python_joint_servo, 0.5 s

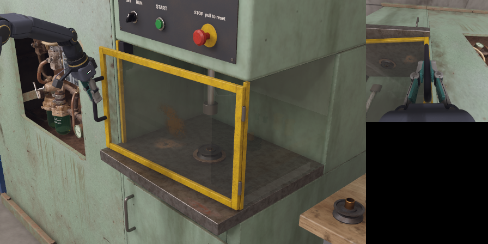R joints -39 29 31 87 -26 49 27, 385 459 204, 23 29 -93, -77 63 1, 14. Camera 770 -983 757, -6 91 -40, 100 7 0
arm.servo_j([-0.680, 0.507, 0.540, 1.515, -0.449, 0.848, 0.475])
arm.gripper.move(0.014)

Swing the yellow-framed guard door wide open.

arm.servo_j([-0.363, 0.174, 0.713, 1.971, -0.161, 0.672, 0.076])
arm.gripper.move(0.000)
